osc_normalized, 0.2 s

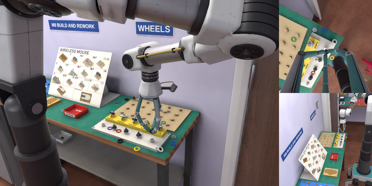R 343 -215 69, 0 0 -100, -100 0 0, 9, tips 0 -9 198, 12 7 199, -8 5 198. Camera -268 -622 545, 73 55 -40, 58 -81 -5

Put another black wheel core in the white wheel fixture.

[0.006, 0.002, -0.008, 0.000, 0.000, 0.000, 1.00, 0.000, 0.000, 0.000, 0.000, 0.000, 0.000, 0.000, 0.000, 0.000]
